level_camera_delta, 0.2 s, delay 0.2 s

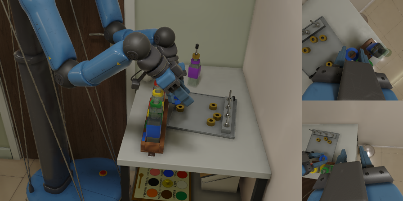R 117 516 828, 66 74 8, 12 0 -99, 42. L 108 638 1014, 23 91 -36, -85 1 -53, 40. Base. Camera 807, 1 54 84, 100 -2 0

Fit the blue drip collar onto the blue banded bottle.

R500500500 L434465436500499501491 B500500500
